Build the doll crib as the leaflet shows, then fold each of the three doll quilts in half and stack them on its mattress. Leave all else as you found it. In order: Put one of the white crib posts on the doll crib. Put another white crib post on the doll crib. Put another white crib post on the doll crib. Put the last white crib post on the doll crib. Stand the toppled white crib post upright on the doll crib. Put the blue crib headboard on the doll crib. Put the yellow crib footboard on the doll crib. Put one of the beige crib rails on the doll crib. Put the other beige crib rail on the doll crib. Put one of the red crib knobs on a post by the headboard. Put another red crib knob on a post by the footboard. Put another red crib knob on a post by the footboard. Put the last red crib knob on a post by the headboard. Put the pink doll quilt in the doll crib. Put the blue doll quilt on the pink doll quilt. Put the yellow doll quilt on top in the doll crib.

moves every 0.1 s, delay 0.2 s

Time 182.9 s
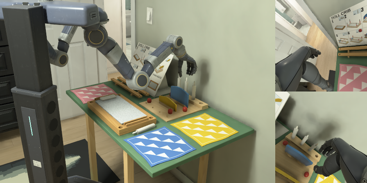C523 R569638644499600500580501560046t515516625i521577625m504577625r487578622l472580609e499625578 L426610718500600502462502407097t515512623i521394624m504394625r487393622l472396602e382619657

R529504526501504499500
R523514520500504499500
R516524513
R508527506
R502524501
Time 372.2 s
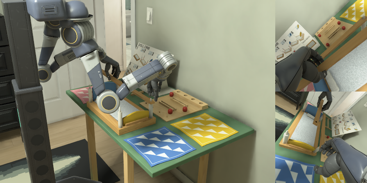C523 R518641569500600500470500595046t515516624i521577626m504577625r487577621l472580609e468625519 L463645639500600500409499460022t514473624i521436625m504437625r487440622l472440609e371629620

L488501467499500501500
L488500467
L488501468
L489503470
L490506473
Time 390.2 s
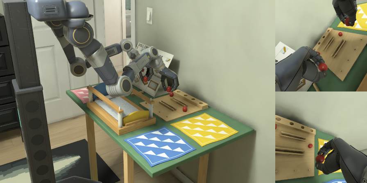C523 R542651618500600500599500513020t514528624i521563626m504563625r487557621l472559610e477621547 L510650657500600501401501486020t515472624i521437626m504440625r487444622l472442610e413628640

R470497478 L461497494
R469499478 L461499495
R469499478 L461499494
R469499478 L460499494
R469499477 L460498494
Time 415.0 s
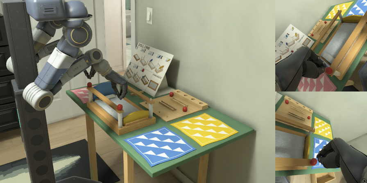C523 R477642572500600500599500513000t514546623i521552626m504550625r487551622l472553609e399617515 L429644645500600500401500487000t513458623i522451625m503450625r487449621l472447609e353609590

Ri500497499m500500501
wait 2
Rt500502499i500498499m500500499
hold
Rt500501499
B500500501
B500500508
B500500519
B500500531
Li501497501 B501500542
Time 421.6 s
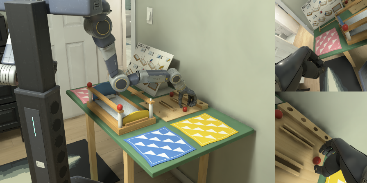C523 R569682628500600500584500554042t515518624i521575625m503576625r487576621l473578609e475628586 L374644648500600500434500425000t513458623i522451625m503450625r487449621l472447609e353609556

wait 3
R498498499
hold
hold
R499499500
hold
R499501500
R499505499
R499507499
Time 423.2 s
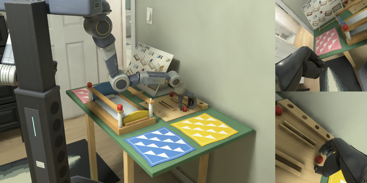C523 R569687628500600500584500554042t515518624i521575625m503576625r487576621l473578609e476628586 L374644648500600500434500425000t513458623i522451625m503450625r487449621l472447609e353609556

hold
hold
Rt500504500i500495500m501495500r500495500l500496500
hold
Rt500504500i500495500m500495500r500495500l500496500
Rt500504500i500495500m500495500r500495500l500496500
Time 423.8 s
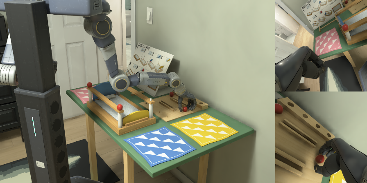C523 R569688628500600500584500554038t515520624i521572625m504573625r487573621l473576609e476628586 L374644648500600500434500425000t513458623i522451625m503450625r487449621l472447609e353609556

Ri500495500m500495500r500495500l500496500
Rt500503500i500495500m500495500r500495500l500496500
Rt500503500i500495500m500495500r500495500l500495500
Rt500503500i500495500m500495500r500495500l500495500
Rt500501500i500497500m500495500r500495500l500495500
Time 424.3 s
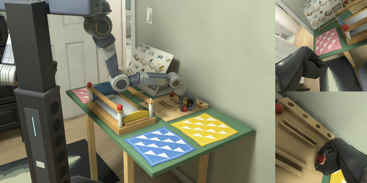C523 R569688628500600500584500554025t515525624i521565625m504565625r487565621l473570609e476628586 L374644648500600500434500425000t513458623i522451625m503450625r487449621l472447609e353609556

Rt500499500i501500500m500497500r500495500l500494500
Rt500506499i500497499m500499499r500495500l500493500
Rt501513497i500494498m500499498r500497500
Rt501512498m500499499
Ri500494498m500496499r500499500
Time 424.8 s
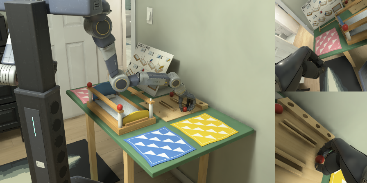C523 R569688628500600500584500554022t515525624i521562626m504562626r487557622l472560610e476628586 L374644648500600500434500425000t513458623i522451625m503450625r487449621l472447609e353609556

Rt500508498l500499500
Rm500495498
Rt500509498i499494499
hold
Rt500510498
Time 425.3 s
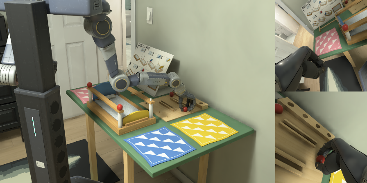C523 R569688628500600500584500554019t515527624i521561625m504562626r487556622l472558610e476628586 L374644648500600500434500425000t513458623i522451625m503450625r487449621l472447609e353609556

hold
Rt500511497
Ri500494498
Rm501495498
hold
Rt500512497
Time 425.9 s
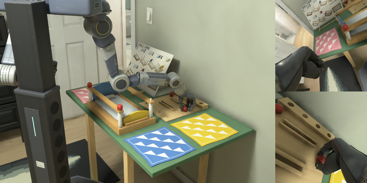C523 R569688628500600500584500554019t515528624i521561626m504562625r487556622l472558610e476628586 L374644648500600500434500425000t513458623i522451625m503450625r487449621l472447609e353609556

hold
Rt501512497
hold
Rt501513497i499493498
hold
R499498500 Li500499500
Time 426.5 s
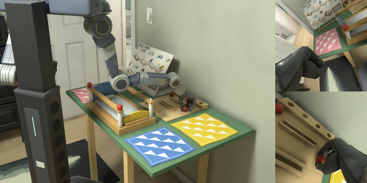C523 R569688628500600500584500554019t515527624i521560625m504562625r487556622l472558610e476628586 L374644648500600500434500425000t513458623i522451625m503450625r487449621l472447609e353609556

R499496500
R499494499
R499492499
R500490500
R499488500
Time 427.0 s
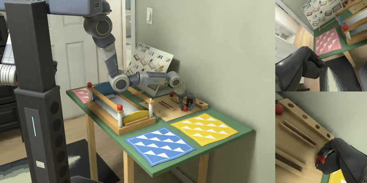C523 R569686627500600500584500554019t515528624i521561626m504562625r487556622l472558610e475628586 L374644648500600500434500425000t513458623i522451625m503450625r487449621l472447609e353609556

R499486499
R498482499
R498475499
R497469498
R497465498
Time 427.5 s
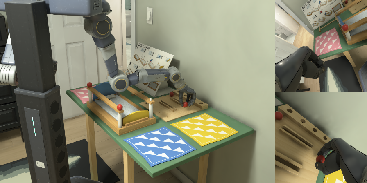C523 R568678627500600500584500554019t515528624i521561626m504562625r487556622l472558610e475628586 L374644648500600500434500425000t513458623i522451625m503450625r487449621l472447609e353609556

R496463497
R494462496
R490464494 Li501498500
R485468491
R479473487
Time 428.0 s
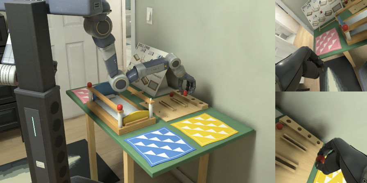C523 R566659626500600500584500554019t515528624i521561626m504562625r487556622l472558610e475628586 L374644648500600500434500425000t513458623i522451625m503450625r487449621l472447609e353609556

R474479484
R471486482
R469492481
R468496481
R468498481
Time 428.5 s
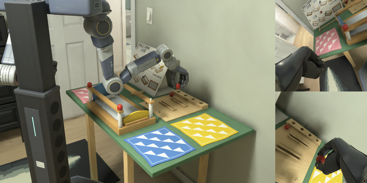C523 R553647618500600500584500554019t515528624i521561626m504562625r487556622l472558610e468630582 L374644648500600500434500425000t513458623i522451625m503450625r487449621l472447609e353609556

R468498480
R468498480
R468498480
R468498481
R469499481
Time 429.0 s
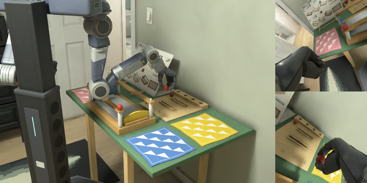C523 R535646608500600500584500554019t515528624i521561626m504562625r487556622l472558610e452632571 L374644648500600500434500425000t513458623i522451625m503450625r487449621l472447609e353609556

R470500481
R474503483
R481508488
R488510493
R493508496 Li500498500
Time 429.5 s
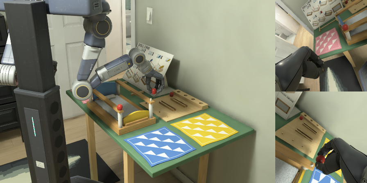C523 R519647598500600500584500554019t515528624i521561626m504562625r487556622l472558610e434628560 L374644648500600500434500425000t513458623i522451625m503450625r487449621l472447609e353609556

R497504498
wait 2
R500500500
hold
R500501500
hold
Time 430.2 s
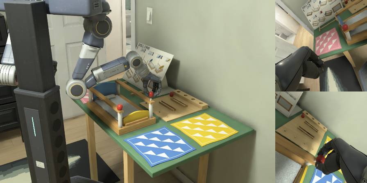C523 R517650596500600500584500554019t515528624i521561626m504562625r487556622l472558610e428625556 L374644648500600500434500425000t513458623i522451625m503450625r487449621l472447609e353609556

R500501500
R500500500
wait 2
R500500500
R499502501
R499503501
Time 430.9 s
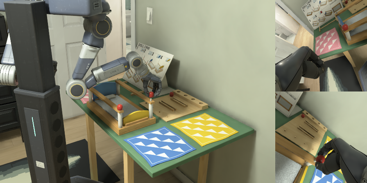C523 R517650596500600500584500554019t515528624i521561626m504562625r487556622l472558610e428625556 L374644648500600500434500425000t513458623i522451625m503450625r487449621l472447609e353609556

R499503500
R499503500
R500503500
R500503500
R500503500
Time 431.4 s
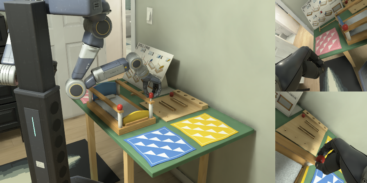C523 R517652597500600500584500554019t515528624i521561626m504562625r487556622l472558610e428625556 L374644648500600500434500425000t513458623i522451625m503450625r487449621l472447609e353609556

R499503500
R499503499
R500503499
R500503500
R500503500
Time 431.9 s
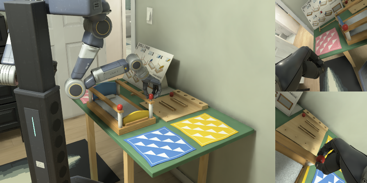C523 R517653597500600500584500554019t515528624i521561626m504562625r487556622l472558610e427624555 L374644648500600500434500425000t513458623i522451625m503450625r487449621l472447609e353609556

R499504499
R499505499
R500506500
R500507500
R500507499
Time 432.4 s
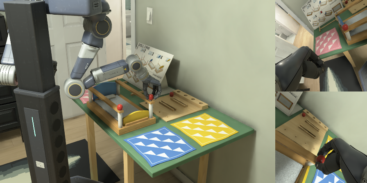C523 R517654597500600500584500554019t515528624i521560626m504562625r487556622l472558610e427624555 L374644648500600500434500425000t513458623i522451625m503450625r487449621l472447609e353609556

R499507499
R499507499
R500507499
R500507499
R500506499
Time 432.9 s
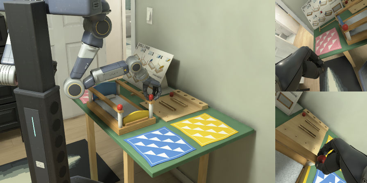C523 R517656597500600500584500554018t515528624i521559625m504562625r487556622l472558610e426624555 L374644648500600500434500425000t513458623i522451625m503450625r487449621l472447609e353609556

hold
hold
R500503499t499509498i500497499m500496499
R500501499t500503500i500499500m500499500
Rt500499500i500501500m500501500r500501500l500501500
R500501499t500498500i500502500m500502500r500503500l500503500
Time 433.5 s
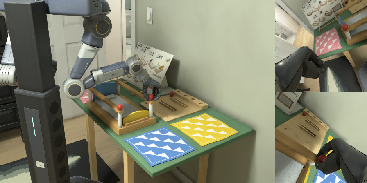C523 R517657597500600500584500554018t516528624i521559625m504563625r487556622l472558610e426624555 L374644648500600500434500425000t513458623i522451625m503450625r487449621l472447609e353609556

Rt500497500i500503500m500503500r500504500l500504500
Rt500496500i500504500m500504500r500505500l500505500 Li501497501
Rt500492500i500513500m500509500r500513500l500512500
Rt500495500m500508500 Li500498500
Rt499497500r500511500l500510500
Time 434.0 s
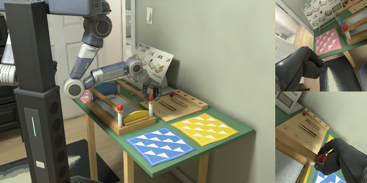C523 R517657597500600500584500554027t516523624i521564625m504567625r487561622l472563610e426624555 L374644648500600500434500425000t513458623i523450626m503450625r487449621l472447609e353609556

Rr500506500l500507500
R500499500
R500493499
R500487499
R500485499
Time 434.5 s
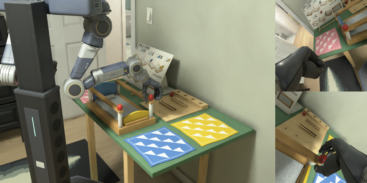C523 R517656597500600500584500554040t515519624i521574625m504574626r487575622l472577610e426624555 L374644648500600500434500425000t513458623i522451625m503450625r487449621l472447609e353609556

R500485499
R500486499500501500500
R500486499
R500492499
hold
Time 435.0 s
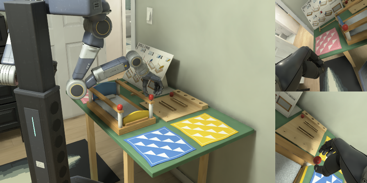C523 R517648596500600500585500553040t515519624i521574625m504574626r487575622l472577610e428625556 L374644648500600500434500425000t513458623i522451625m503450625r487449621l472447609e353609556

R500500500
hold
Rt500505500i500496500m500495500r500496500l500497500
Rt500506500i500495500r500495500 Lt500498499
Rt500506500i500495500m500494500r500495500l500497500
Rt500505500i500495500m500494500r500495500l500496500
Rt500504500i500495500m500494500r500495500
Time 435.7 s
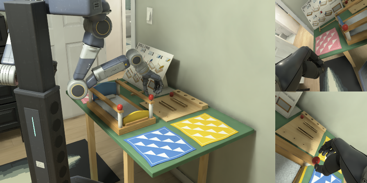C523 R517647596500600500585500553033t515523624i521571625m504570626r487572622l472575610e430626557 L374644648500600500434500425000t513458623i522451625m503450625r487449621l472447609e353609556

Rt500504500i500495500m500494500r500495500l500496500
Rt500504500i500495500m500494500r500495500l500495500
Rt500504500i500495500m500494500r500495500l500495500
Rt500504500i500495500m500494500r500495500l500494500
Rt500504500i500495500m500494500r500495500l500494500
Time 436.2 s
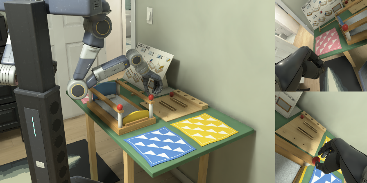C523 R517647596500600500585500553018t515529624i521563625m504561626r487564622l472569610e430626557 L374644648500600500434500425000t513459623i522451625m503450625r487449621l472447609e353609556

Rt500505500i500494500m500494500r500495500l500494500
Rt500505500i500494500m500495500r500495500l500494499 Lt500497499
Rt500505500i500494500r500495500l500494499
Rt500505500i500495500r500495500l500494500
Rt500505500
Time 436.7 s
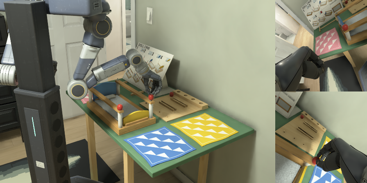C523 R517647596500600500585500553002t515536625i521555626m504552626r487556622l472559609e429626557 L374644648500600500434500425000t513458623i522451625m503450625r487449621l472447609e353609556

Rt500502499i500497499m500499499
Rt500507497i500495498m500498498
Rt500504498i500498499m500499499l500499500
Rt501506499
Ri500499500
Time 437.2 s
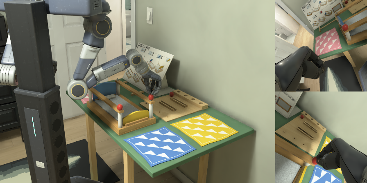C523 R517647596500600500585500553000t515539624i521549625m504550625r487551622l472553609e429626557 L374644648500600500434500425000t513458623i522451625m503450625r487449621l472447609e353609556

hold
Rt501505498i500499499
Rt501503499i500498499
Rt501503499
hold
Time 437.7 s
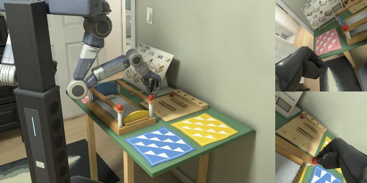C523 R517647596500600500585500553000t515540625i521550625m504550625r487551622l472553609e429626557 L374644648500600500434500425000t513458623i522451625m503450625r487449621l472447609e353609556

Rt500504499i500501500
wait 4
Rt501503498
hold
Rt501504498
Rt501505499
R500501499
R500503499
R499504500
R499504500t501506498i500500499m500499500
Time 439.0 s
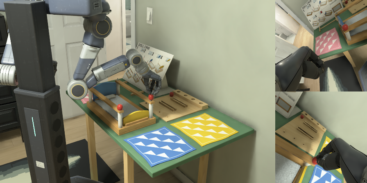C523 R517647596500600500585500553000t514539624i521548625m504550625r487551622l472553609e429626557 L374644648500600500434500425000t513458623i522451625m503450625r487449621l472447609e353609556

R499505499t501514495i500496498m500497499 Li500499500
R499506499t503521491i499492496m500495498
R500507499t503521491i499492496
R500508499i499492496
R499509499e495498501
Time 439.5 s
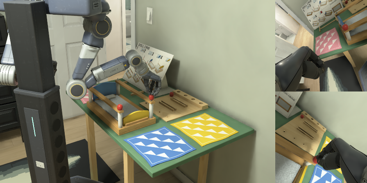C523 R517648596501600500585500553000t514541624i521547625m504548624r487551622l472553609e429625556 L374644648500600500434500425000t513458623i522451625m503450625r487449621l472447609e353609556

R499510499t504520492m501498499
R500511499
R500511499 Li501498500
R500512499t504521492i498494497
R500512499
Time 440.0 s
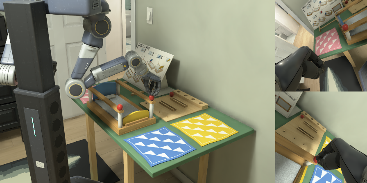C523 R517649596501600500585499553000t513541624i522545624m505546623r487551622l472553609e428625557 L373644648500600500434500425000t513458623i522451625m503450625r487449621l472447609e353609556

R500513498t504522491
R501514498t504520492i499496498
R501515498
R501516498i500496498
R500517498t505523491i500493497m500496500r500496500l500496500
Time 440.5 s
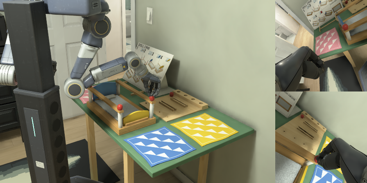C523 R516650596502600501585498553000t512540624i520544623m505546623r487551622l472553609e427624556 L373644648501600500434500425000t513458623i522452625m503450625r487449621l472447609e353609556

R500518498
Rt505521492i499498498m500501500r500501500l501501500
Rt504517494i499501500m500503501
Rt504518494i499500499m500502501
Rt505523491i499496498m500499500
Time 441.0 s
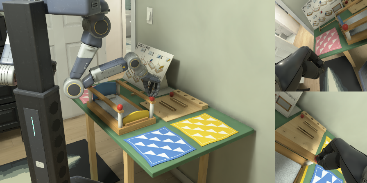C523 R516650596502600501585498553000t513539624i521542623m505544622r487548622l472550610e426624556 L373644648501600500434500425000t513458623i522452625m503450625r487449621l472447609e353609556

R502517498
hold
R502516498
R502513498 Li500498500
R503510498
R503507499
R503504499m500499500
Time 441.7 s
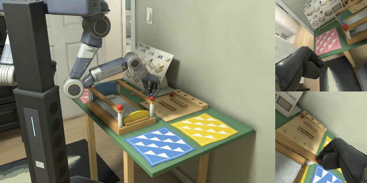C523 R516650596502600501585498553000t512540624i520544623m504546622r487551622l473553610e427624556 L373644648501600500434500425000t513458623i522452625m503450625r487449621l472447609e353609556

R503502499
R503499499
R502497500i500493497
R502495501
R501493501
